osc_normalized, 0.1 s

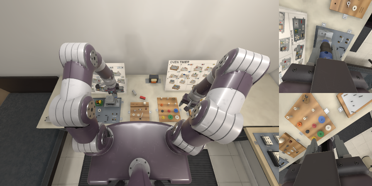R 308 -330 208, 0 0 -100, -47 -88 0, 52. L 417 184 208, 0 0 -100, -100 -5 0, 31. Base. Camera 31 -2 908, 49 0 -87, -1 -100 0

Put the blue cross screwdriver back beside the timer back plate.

[0.000, 0.000, 0.000, 0.000, 0.000, 0.000, -0.11, 0.002, 0.000, 0.000, 0.000, 0.000, 0.000, 1.00, 0.000, 0.000, 0.000]
